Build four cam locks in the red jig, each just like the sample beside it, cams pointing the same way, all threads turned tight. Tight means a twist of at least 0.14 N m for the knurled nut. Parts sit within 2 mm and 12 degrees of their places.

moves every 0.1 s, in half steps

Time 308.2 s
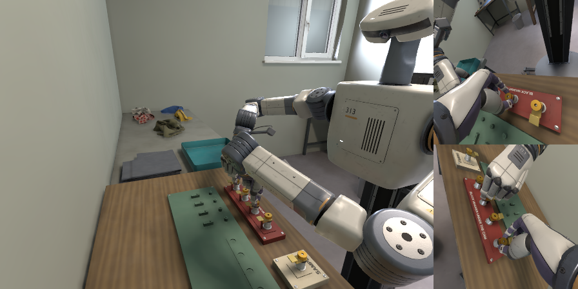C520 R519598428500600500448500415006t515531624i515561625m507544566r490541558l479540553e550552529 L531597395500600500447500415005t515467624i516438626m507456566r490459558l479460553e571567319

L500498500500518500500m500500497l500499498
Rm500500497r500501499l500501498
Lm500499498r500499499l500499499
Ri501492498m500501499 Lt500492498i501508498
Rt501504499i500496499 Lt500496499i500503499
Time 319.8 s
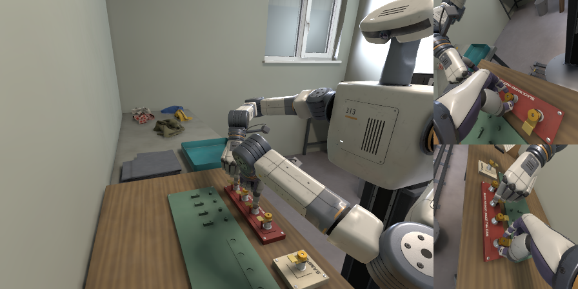C520 R519598428500600501485501401013t514527625i515564626m507545564r491541557l478540552e549552528 L531598394500600499486499401012t515472624i515435625m507457565r491459557l478459552e576571314

R498500499498396499500m500499505r499500503l500500503 L500500500502396501500m500500505r499499504l500501503
R500500500498390499500m500500504r499499504l500499503 L500500500500392500500m500500503r499501506l500500503
R500498500500386500500t501501500m500500503r500498504 L502500501500388500500m500500502l500500503
R500498500500384500500i500500499m500500502r500500505l501499504e436516416 L501500502501386502500m500500502r500502503l500500503
R500500500500390500500m500500502l501500504 L500500500501390502500r500500502l500500502
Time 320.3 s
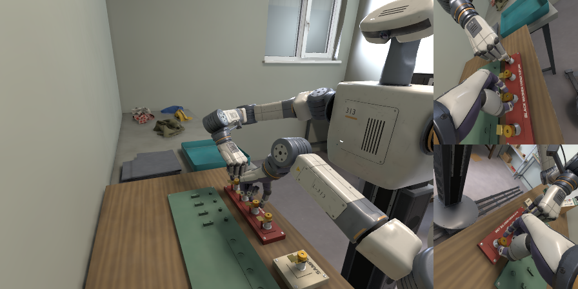C520 R519598428500600500572500430012t515528625i515566626m507544568r491539562l478539556e536558513 L531598394500600499572499430013t515473624i515433626m507457570r490460564l478460557e583575308

R500500500502428501500m500500502r500501503e460494443 L498498501502426501500m499500502r500500502l500500502
R500500500502468501500m500500502 L498498501m499500502
Rm500500502r500500501l500500501 L500500500498494499500m500500502
Rm500500502 Lm500500502l501501501
Rm500500502 Lm500499502
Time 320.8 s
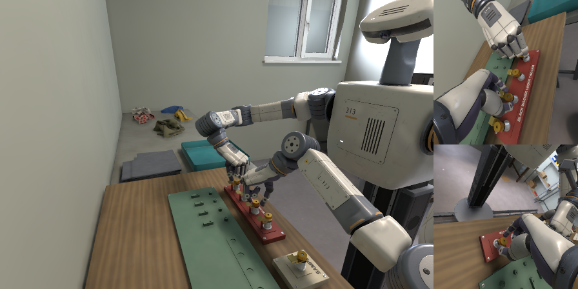C520 R519598428500600500590500457012t515528625i515566625m507544571r490540566l479539559e531557506 L531597395500600500590500457012t515473624i516433626m506457573r490460566l478460559e582577311

R500502500t500505500i500496500m499500503 Lt500495500i500505500
R500502500500504500500 L500502500500502500500
R500500500500510500500t500505500i500496500 L499500502500508500500t500495500i500505500
R500500500500516500500i500496500 L500500500500518500500t500495500i500506500
R500500500500540500500t500504499i500497499 L500500500500542500500t500498499i500504499
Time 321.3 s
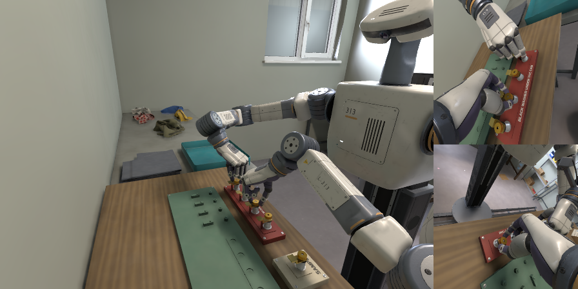C520 R519598428500600500588500452007t515532625i515563626m506544574r490540566l479539559e532557507 L531597395500600499588500452006t515469625i515438626m506456574r490460566l479461560e582577310

R500502500500576500500t501508498i501493498m500500497r500500497l500501498 L500502500501576498500t500494498i501507498m500500498r500499498l500500498
R499500502500604500500t501509497i501493497l501500497 L500502500501604498500t500492497i501509497m500500497r500500497
R501500502500614500500t501510497i501492498m500500497l501500497 L500500500500612500500m500500497r500500497l501500497e488476497
R500500500500612500500m500500497r500500497l501500498 L499498498500612500500t500491498i502510497m500500497r500500497
R500500500498606501500t501508498m500500497l500500498 L498498499502606501500m500500497r500500497l501499497
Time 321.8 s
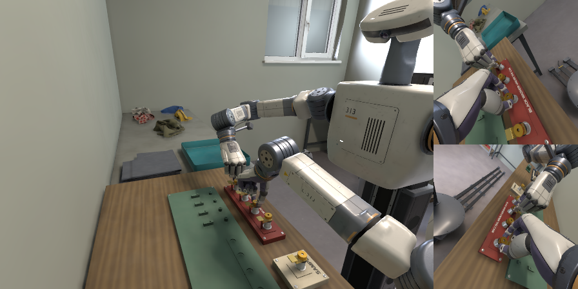C520 R519598428500600501524501403005t515533624i515563625m506544571r491540562l479539556e544553524 L531598395500600499525499403005t516468624i515439626m506456571r490460563l479461557e581571308

R500500500498600501500i501491498m500500497r500500497l500500498 L500500500502602501500m500500497r500500497
R502500501498596501500 L500500500500596500500
R502500499500594500500m500500497r500500497l500501498 L500500500498594499500m500500497r500499497l500500498
R500500500500570500500e502514499 L500500500500572500500
R498500499498536499500 L500498500500536500500
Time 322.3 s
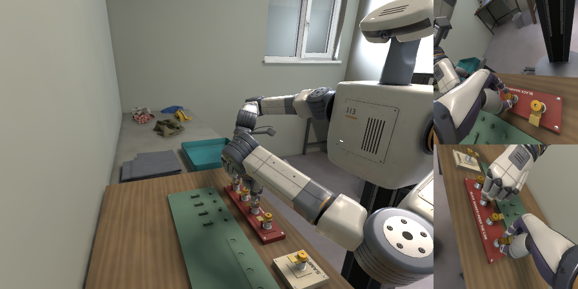C520 R519598428500600500449500414005t514533624i515562626m506544566r491540558l479540553e550551529 L531597395500600500448499414005t516468625i516439626m506456567r490459559l479460553e570567320

Rt502509498m500500497r499501498l500501498 Lm500500497r500499498l500499498
hold
hold
R498500499502498501500t502507498i501494498m500501499r500501500 L500500500500498500500t500494498i501507498
R498500499502492501500t500502500i500498500m500500501r500500501 L498500499500490500500t500498500i500502500m500500501
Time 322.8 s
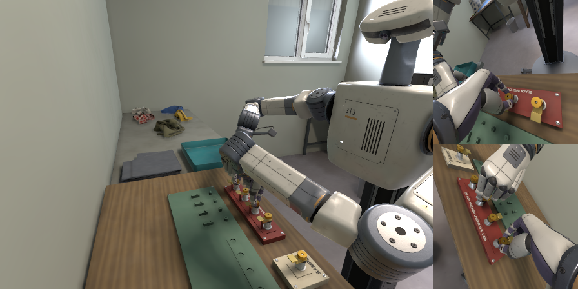C520 R519598428500600500445500416006t514532625i515562626m506544563r490541557l478541551e550552529 L531597395500600499445499416006t516468625i516439626m506456564r490459557l478459551e569566321

R500500500500462500500t500499500i500501500l500500501 L498500499500460500500t500501500i500499500r500500501l500500501
R500500500500430500500t500497500i500504500 L500500500500430500500t500503500i500497500
R500500500500410500500t500496500i500504500 L501502498500410500500t500504500i500496500
R499500498500402500500 L501500498502402501500
R498500499500398500500m500500502r500500502l500500502 L500500500502398501500i499498500m500500502r500500502l501501502
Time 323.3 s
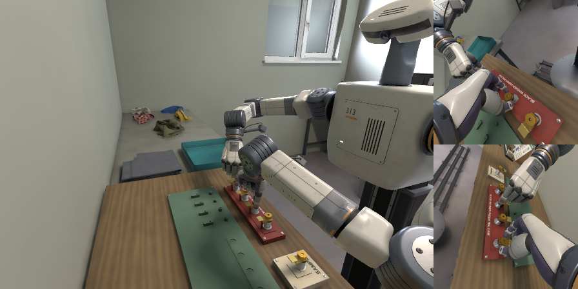C520 R519598428500600501499501400012t514528625i515566626m506544565r490541558l478541552e548553527 L531598394500600499500499400012t515472625i516434626m507456565r490459558l478459552e578570311

R500500500500390500500i499500500r500500504l501497503 L502500501502394501500m500499504r500500504l500501504e540532476
R501500498498386499500i500499500m500499507r500499503l501498504 L502502501500388500500m500499504r500501503e530542496
R501500498500382500500r500500502l500500502 L500500500500382500500m500499504l500500503
R500500500500384500500m500500504r500500502l500500502 L498498499499382502500m500502505r499500502
R500500500502418499500m500500502r500500502l501499502 L498498499501420502500r500500502l500500502
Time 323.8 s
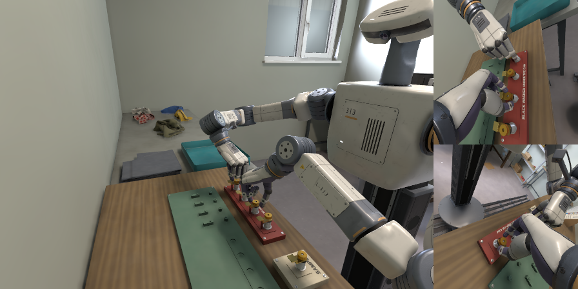C520 R519598427500600499582500443012t514528625i515566626m506543571r490540562l478540556e534559510 L531597394500600499582499443013t515473625i515434626m507455571r490460562l478460557e583578310

R500500500502464499500t501500499m500500502r500500502l501499503 L499500502501464502500m500501503r500500502
R499500502502492501500m500500502r500500502 Lr500500502
Rm500501502r500500502 Lr500500502l501500501
Rr500500502 Lr500500502
L499500498r500500502
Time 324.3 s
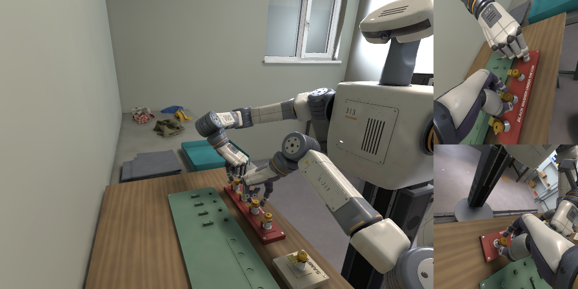C520 R519598428500600500590500457012t515528624i515566626m506544574r490540565l479539559e532560506 L531597395499600500590501457013t515473625i515434626m507456574r490460565l479460559e583579312

Rt500503501i500494500 Lt500494500i501507500l500501501
R502500501500502500500
R502500501500504500500t500504500i501493499 L500500500498504499500t500494499i501508499
R500500500500512500500t500506499i500498499 L500500500498512499500t500498499i500504499
R498500499500524500500i501494498 L500502500501524498500t500493498i501508498m500500499r500500499l500500499
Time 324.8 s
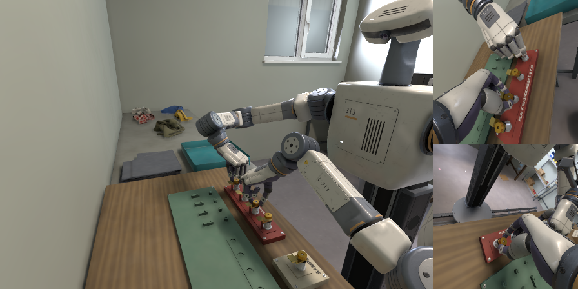C520 R519598428500600500588500452007t515531625i515562626m506544574r490540566l479539559e532560506 L531597394499600499588500452007t515469625i516439626m507456574r490460566l478461560e582579312

R500500500500558500500t500509497i501490497m500500497r500500497l500501498e528488547 L500502500501558498500t500490497i501511497m500500497r500500497l501500497
R502500501500592500500t501509497i502488497l501500497 L502500501501594498500
R499500502499614502500m500500497r500500497l501500497 L500500500500612500500m500500497r500500497l501499497e494472484
R499500502499616502500i501490497m500500497r500500497l501501497 L500500500500616500500m500500497r500500497l501500497
R500500500498612501500i501490497m500500497r500500497l501500498 L500500500502612501500m500500497l500500498
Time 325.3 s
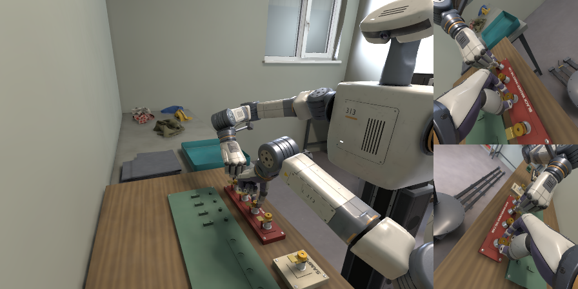C520 R519598428500600501525501403006t515531624i515561626m506544570r490540561l479540555e543556522 L531597394500600499525499403005t515468624i515439626m507456569r490460562l479461555e582573308

R500500500498604499500m500500497r500500497l500500498 L500500500502604499500m500500497r500500497l500500498
R500500500498598499500m500500497r500500497l500500498 L500500500501598498500
R500500500500594500500 L500500500500596500500m500500497r500500497l500499498
R500500500499584502500m500500497r500501498l500501498 L500500500500586500500
R500500500499554502500e504512501 L500500500500554500500m500500497r499499498l500499498
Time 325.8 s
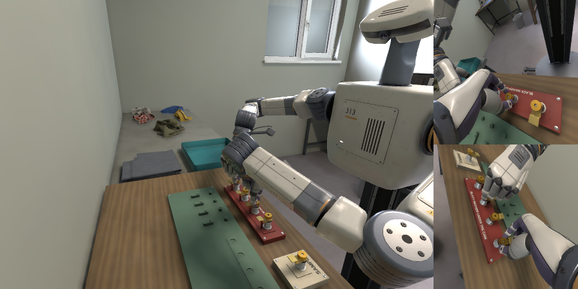C520 R519598428500600500449500414006t515531624i515561626m507544566r490541558l479540552e550552529 L531597395500600500448500415005t515468624i515439626m507456565r491460558l479460553e571568319

Rm500500497r499501498l500501499
L500500500
Lm500499499r500499499l500499499
Rt502508498m500501499r500501499l500501499
Rt501504499i501495499r500501500 Lt500496499i501505499
R500500500500498500500t500499500i500501500m500500501r500500501l500500501 L500500500500496500500t500501500i500499500m500501501r500501501l500501501
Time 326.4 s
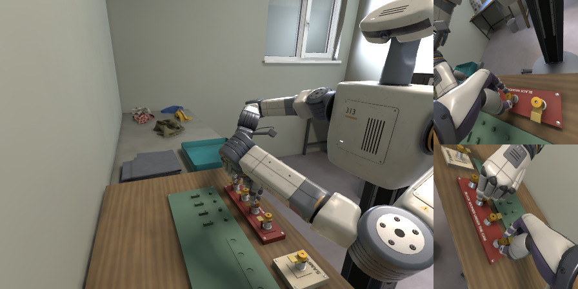C520 R519598428500600500445500416007t515531624i516561626m507545563r490542556l478542551e550554529 L531597395500600500445500416006t516468624i515439626m507455563r490458556l478458551e570567321

R500500500500474500500t500498500i500502500m500499501r500499500l500499501 L500500500500474500500t500503500i500498500
R502500501500440500500t500496500i499504500 L500500500500440500500t500504500i500496500
R500500500500416500500 L499500498499416502500t499505500i499494499m500500502r500500502l500500502
R500498500500404500500t500499500 L501500498499404502500t499502500i499496499m500501505r500500502l500500503
R498500499500400500500i500502500m500500502r500500503l501499502 L501500498500400500500i500498499m499500504r500500504l501501503
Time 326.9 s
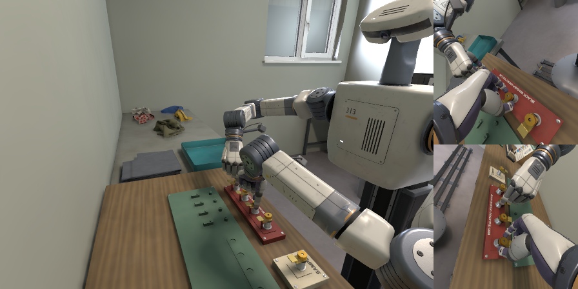C520 R519598428500600501501501400013t515527624i515565626m507544564r490541557l478541552e549553528 L531597394499600499502499400013t515473624i515433625m507457567r490460559l478459554e577571312

R498500499500394500500m500497504r500499503l501498503e452522449 L500500500502394501500t500499500m499502504r500500504
R501500498500388500500i500501499m500499507r500499507l501499505 L500500500502390501500i500501500m500501504l501502503
R501498498500384500500m500501505 L502500501502386501500r500500502
R502500499501382498500m500501503l501500503e437516414 L502502501500384500500m500500502r500500502l501501502
R500500500501404498500m499500502r500500502l500500502 L500500500501402502500m500499502r500500502l500500502
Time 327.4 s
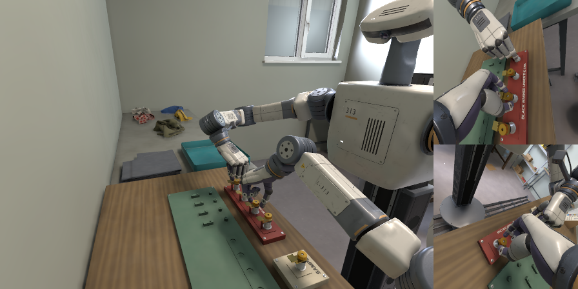C520 R519598428500600499583500444012t515528624i515567625m507543571r490540564l479539558e535559511 L531598394500600499583500444012t515473624i515433625m507458572r490460564l479462558e583575308

R498500499500446500500m499500502r500500502l500500502 L498498501501446502500r500500502
Rm500500502 L499498502500480500500r500500502
Rm500500502r500501501 L500500500m499499502
R499500502502500501500
R500500500m500501501
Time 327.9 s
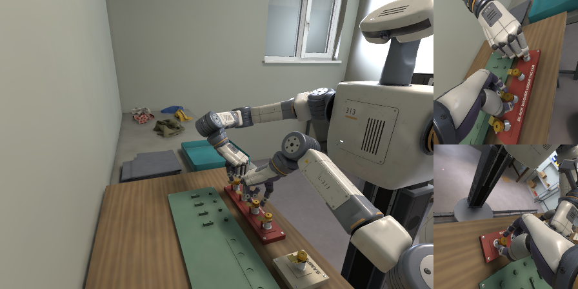C520 R519598428500600500590500457012t515528624i515567625m506543574r490540566l478539559e532559506 L531597394500600500591500457012t515473624i515433625m506457574r490460566l478461559e582577311

hold
Rt500504500i500496500 Lt500495500i500505500
R500502500500502500500 L500500500500502500500
R500502500500506500500t500504500i500496500 L500500500500506500500t500495500i501505500
R500500500500512500500t500504500i501496500 L498500499500512500500t500495500i501506500
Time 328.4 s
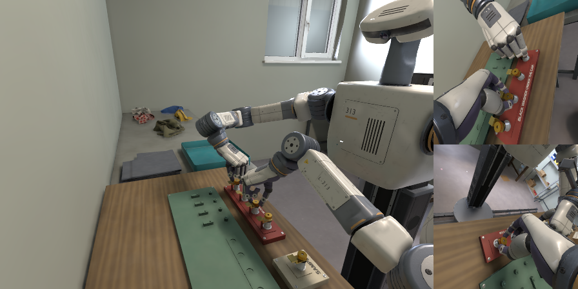C520 R519598428500600500589500455008t515531624i515564625m506544574r490540566l478539559e532559506 L531597394500600500589500455007t515469625i515437626m506457574r490460566l478461559e582577310

R500500500500522500500t500503499e509490519 L498500499500522500500t500497499i501504499
R499500502500548500500t501507498i501493498m500500497r500500497l501500498 L500502500500548500500t500493497i501508497m500500497r500500497l501499498
R499502502500576500500t501508497i501492497 L500502500498576499500t501491497i501508497
R499502502500594500500t501509498i501491498m500500497r500500497l501501497 L500500500500594500500t500490497i501509497m500500497r500500497l501499497e500480484
R502500501500600500500i501492498m500500497r500500497 L500500500501600498500m500500497r500500497
